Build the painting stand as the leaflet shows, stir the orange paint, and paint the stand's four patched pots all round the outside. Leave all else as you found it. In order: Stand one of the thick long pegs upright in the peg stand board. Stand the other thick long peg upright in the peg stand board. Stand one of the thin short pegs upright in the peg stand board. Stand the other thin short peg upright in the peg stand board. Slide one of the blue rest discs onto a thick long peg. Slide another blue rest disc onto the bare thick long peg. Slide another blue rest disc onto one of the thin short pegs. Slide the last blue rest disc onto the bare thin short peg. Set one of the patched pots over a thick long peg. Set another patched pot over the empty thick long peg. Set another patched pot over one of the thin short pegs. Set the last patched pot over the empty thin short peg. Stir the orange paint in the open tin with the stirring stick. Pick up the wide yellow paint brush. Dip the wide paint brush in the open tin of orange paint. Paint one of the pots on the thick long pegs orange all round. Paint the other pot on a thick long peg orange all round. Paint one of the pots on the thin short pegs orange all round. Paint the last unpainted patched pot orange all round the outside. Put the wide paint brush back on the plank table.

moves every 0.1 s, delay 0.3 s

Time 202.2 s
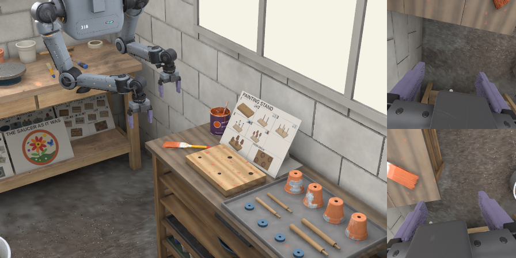C528 R434818852500600500415500447094e347764878 L469808919500600500415500447094e405758983

hold
B500499501
B500497503
B500493506
B501490509
B501486512
B501483515
B501480518
B501477521
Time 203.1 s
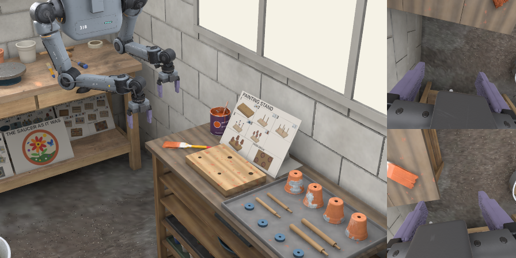C528 R433818851500600500416500445094e346764876 L467808920500600500416500445094e402758982

B501474524
B502471526
B502467529
B502464532
B502461535
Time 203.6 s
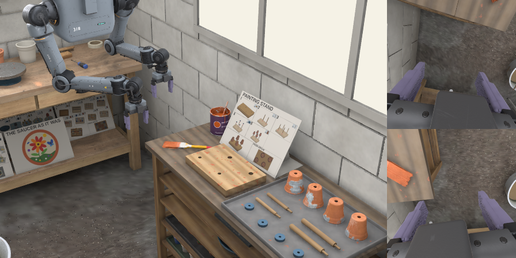C528 R429818849500600500420500439094e340764868 L457808920500600500420500439094e388758977

B503459537
B504456539
B504454542
B503451545
B504448547
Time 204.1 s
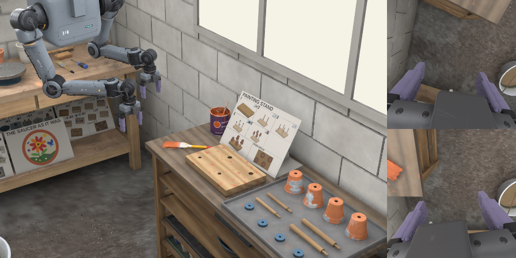C528 R422818845500600500429500430094e332764852 L441808918500600500429500430094e366758966

B504446548
B505444550
B505442552
B505440554
B505438556
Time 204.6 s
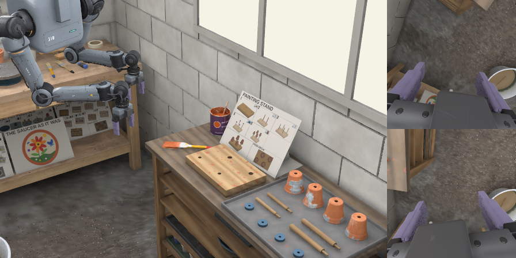C528 R414818837500600500442500418094e324764828 L420808913500600500442500418094e337758947

B506436558
B506434559
B506433561
B506432562
B506430563
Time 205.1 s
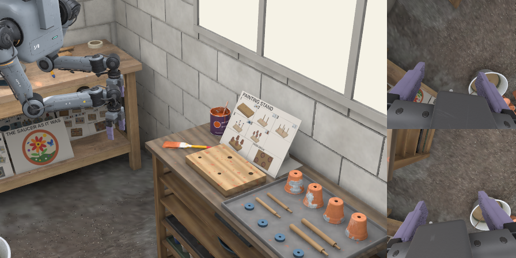C528 R406818826500600500461500408094e320764798 L396808902500600500461500408094e307758917

B507429564
B507428565
B507428565
B507427566
B507426566
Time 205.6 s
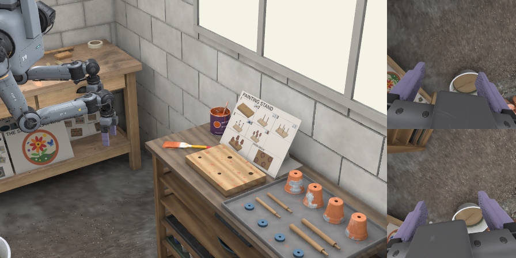C528 R400818812500600500484500401094e323764765 L372808883500600500484500401094e282758877

B507426566
B507426567
B507426567
B507426567
B507426567
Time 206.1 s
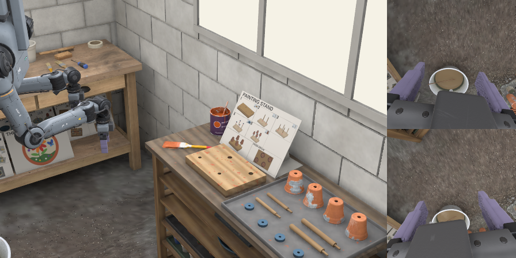C528 R397818796500600500510500400094e335764730 L352808857500600500510500400094e267758829

B507426567
B507427566
B507428565
B507429564
B507429563
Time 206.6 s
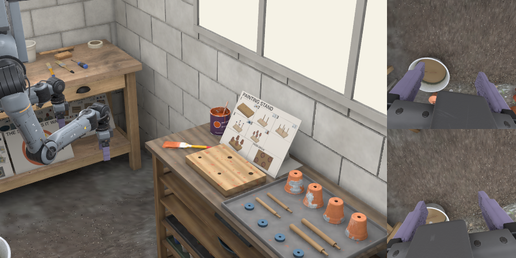C528 R399818780500600500535500406094e356764700 L339808827500600500535500406094e265758777

B506430563
B506432562
B506434560
B506435559
B506436557
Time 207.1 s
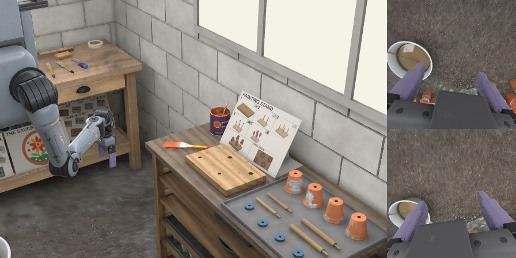C528 R405818765500600500558500418094e383764677 L335808796500600500557500418094e275758729

B505438556
B505440554
B505442552
B504444550
B504447548
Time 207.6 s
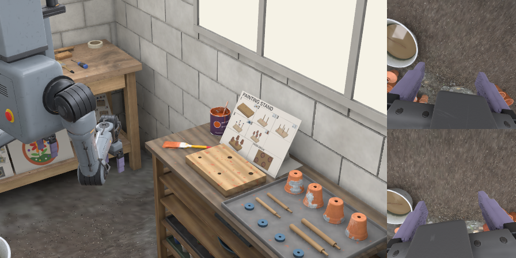C528 R413818753500600500575500433094e411764663 L338808768500600500575500433094e295758689

B504449546
B504451544
B503454542
B503457539
B503459537
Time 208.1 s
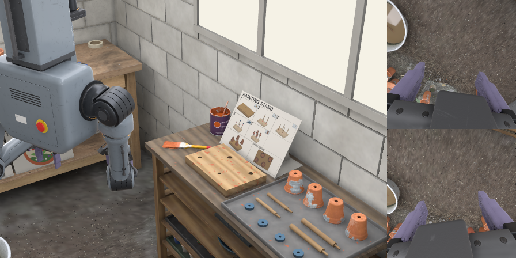C528 R422818745500600500586500449094e437764656 L345808745500600500586500449094e318758659

B503462534
B502465531
B502468529
B502471526
B501474523
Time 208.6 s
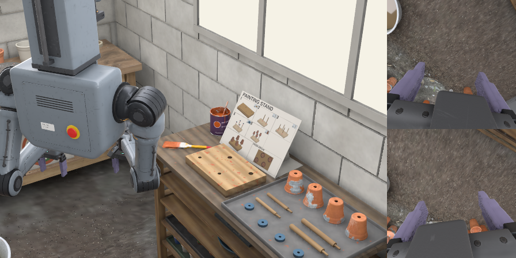C528 R430818740500600500593500462094e458764654 L354808728500600500593500462094e340758640

B501477520
B501481518
B501484515
B500487512
B500490508
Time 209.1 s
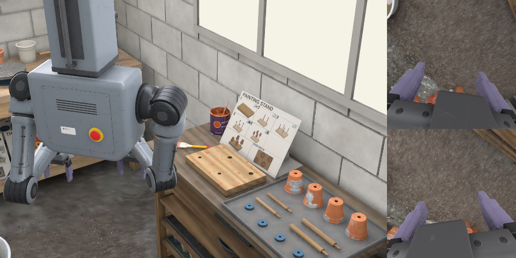C528 R435818737500600500596500471094e472764654 L361808718500600500596500471094e355758629

B500494505
B500497503
hold
hold
hold
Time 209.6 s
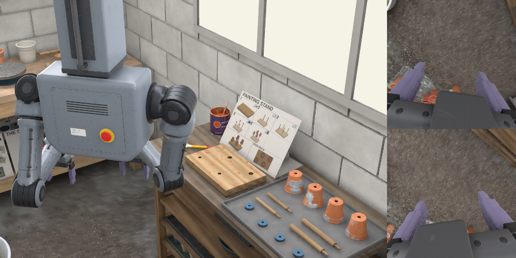C528 R438818736500600500597500475094e478764655 L365808714500600500597500475094e362758624

R500503500e500503500 L500503500e500503500
R500511500e500511500 L500511500e500511500
R500519500e500518500 L500519500e500518500
R500523500e500521500 L500523500e501521500
R500524500e500521500 L500524500e502521500
R500523500e500521500 L500523500e501520500
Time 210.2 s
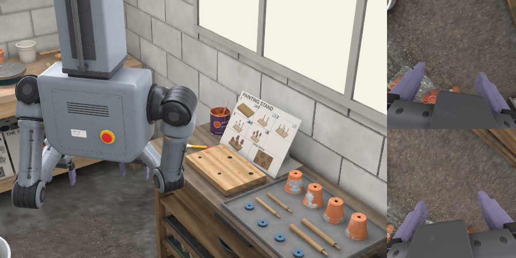C528 R437820736500600500597500476094e478767655 L364810714500600500597500476094e362760624

R500518500e500520500 L500518500e499520500
R500510500e500516500 L500509500e497516500
L500502500
hold
hold
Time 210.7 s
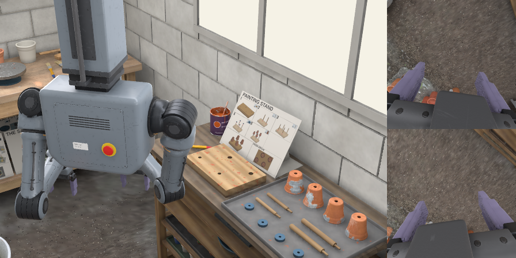C528 R437832736500600500597500476094e478778655 L364823714500600500597500476094e363772624

hold
R501500500500500500460 L501501502
R509500498500503500500 L504503509502501501500
R519501496500507500500 L508505519504503502500
R531502492500511501500 L514509531506504503500
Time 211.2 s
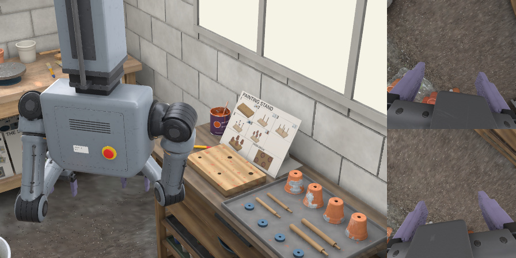C528 R437833736500600500597500476094e478780655 L364823714500600500597500476094e362774624

R540503490500514501500 L518511542508505504500
R546503489500516501500 L520511547509506504500
R549503489500518501500 L520511550509507503500
R551503488499519501500 L521511551509508502500
R551503488499518501500 L521510551509509501500
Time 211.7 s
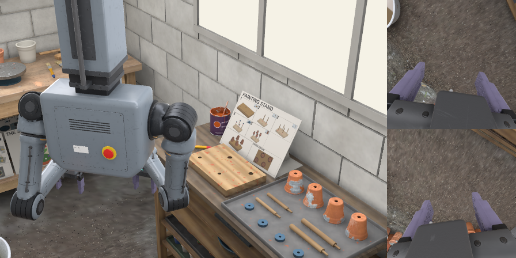C528 R450834732499600500592501461065e483782648 L371827727496600509595507470094e355777634

R550503489500518501500 L520508551509509500500
R550502489500518501500 L521507551509509499500
R551502488499518501500 L522506551508510498500
R551503488499518501500 L522505551508511497500
R550503488500518501500 L522503551508511496500
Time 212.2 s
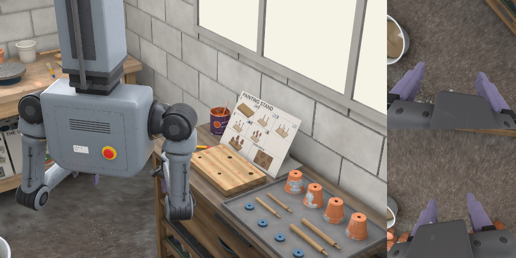C528 R478835726496600501573503431054e487783635 L382833755495596526589516458094e356782655

R550502488500518501500 L522501551507511494500
R550502488499518501500 L523498551507512493500
R550502489499518500500 L525496550507512491500
R550502489499518500500 L527493549506512490500
R551502488500518501500 L529490547506512489500
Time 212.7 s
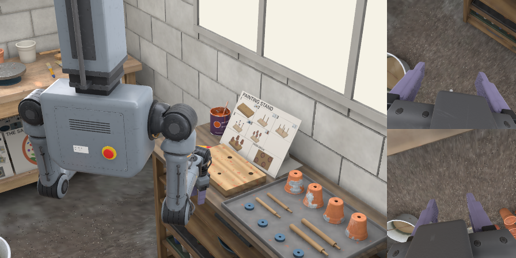C528 R506836718493600502544505410054e485783631 L394835783507592539581517444094e371783673

R551501489500518501500 L531487545506512488500
R550502488499518501500 L533485542505511487500
R551502488499518500500 L536482540505511487500
R551501488500518500500 L537480538505510487500
R550501488500518501500 L536479534504509488500
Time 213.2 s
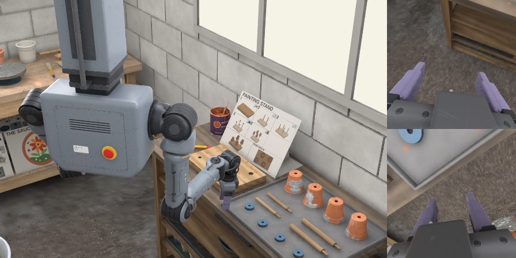C528 R534837711492600504510505401054e486783636 L409831810534583544569510428094e384775697

R550501488499518501500 L535479529504508489500
R551501488499518501500 L529483522503506491500
R551501487500518501500 L521488514502504494500
R551501487500518500500 L510494507
R551501488500518500500 L503498501500500499500
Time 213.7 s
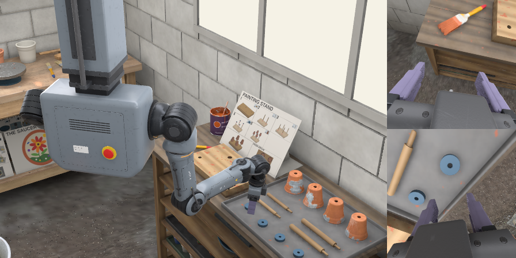C528 R562838704491599506475503403054e496782646 L430820830560568542556502417094e385757723

R551501487500518501500 L500501499
R550501487499518501500
R550501488499518501500
R550501488500518501500
R548500488500517500500
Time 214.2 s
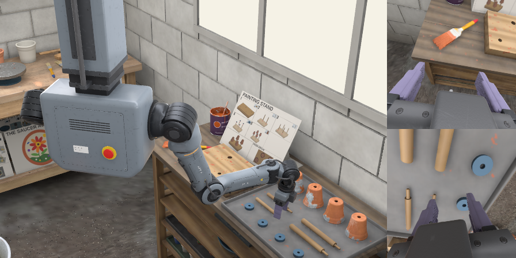C528 R591839696491599509443502418054e514776656 L435817833565564541553500415094e384749730

R544500489500515500500
R534500491500512500500
R523500494500508500500
R511501497500504500500
hold
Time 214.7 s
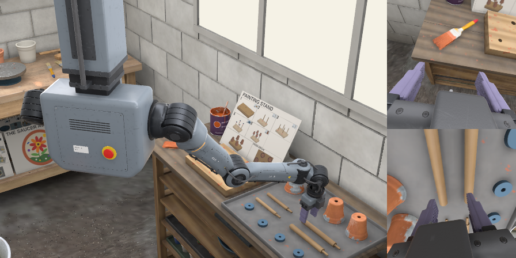C528 R617840689492599511420500441054e539761661 L435817833565564541553500415094e384749730

hold
hold
R503506495
R507511490
R508512488
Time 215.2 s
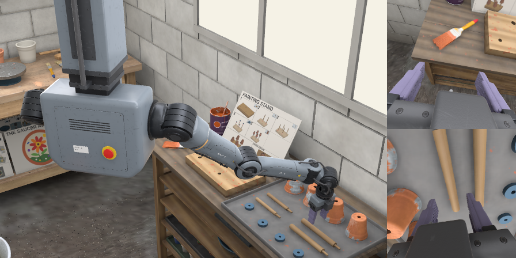C528 R624840688493599512415500447054e546755661 L435817833565564541553500415094e384748730

R507511489
R507511489e522480483
R505508491e519483483
R501503494e509492491
Re502498497 Le502500499
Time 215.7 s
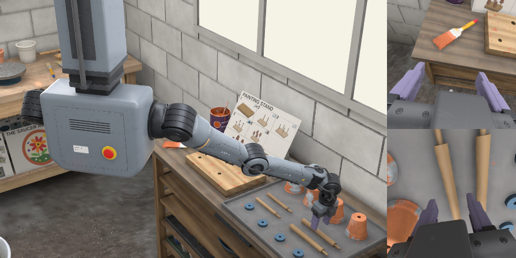C528 R626845683493599512415500447054e553748657 L435817833565564541553500415094e384748730

hold
hold
hold
hold
hold
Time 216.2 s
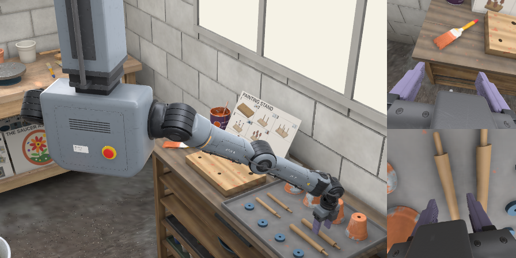C528 R627847681493599512415500447054e558744653 L435817833565564541553500415094e384748730

R500500499e507491500
R499500498e511485499 L501500499 B501499501
R500499497e508489497
R500500497e505495495 L501500498500501500500 B502499502
R498501494e503499493 B503498502
